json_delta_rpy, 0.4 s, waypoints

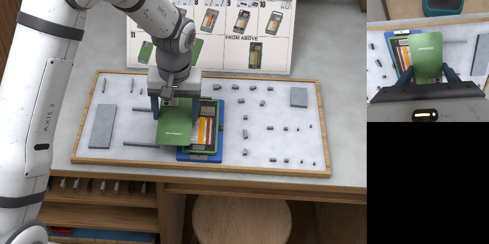R 536 -156 65, 0 1 -100, -13 99 1, 75. Base. Camera -281 -346 912, 68 14 -72, 19 -98 -1

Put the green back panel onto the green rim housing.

{"arm": {"position": {"x": 7.8, "y": -54.6, "z": -10.0}, "rotation": {"roll": -0.4, "pitch": 0.1, "yaw": -0.7}, "grip": 0.59}}
